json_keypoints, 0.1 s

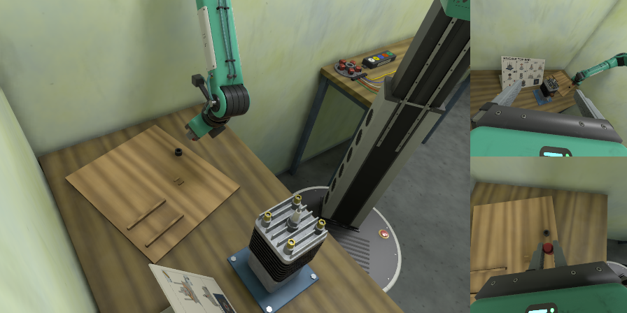R 266 -599 133, -23 -49 -84, -93 35 5, 18. L 557 101 520, 18 -92 -34, -91 -29 29, 110. Camera 889 -360 754, -68 -12 -72, -29 95 11
{"right": {"points": [293.0, -540.3, 233.5, 283.5, -605.8, 131.6, 247.6, -592.3, 133.5]}, "left": {"points": [534.4, 211.3, 561.3, 497.2, 81.9, 539.0, 616.0, 119.4, 501.8]}}

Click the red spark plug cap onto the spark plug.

{"right": {"points": [305.3, -499.9, 262.6, 305.6, -558.9, 157.1, 276.1, -554.0, 158.5]}, "left": {"points": [534.2, 211.4, 561.4, 497.1, 82.0, 539.1, 615.8, 119.6, 501.9]}}
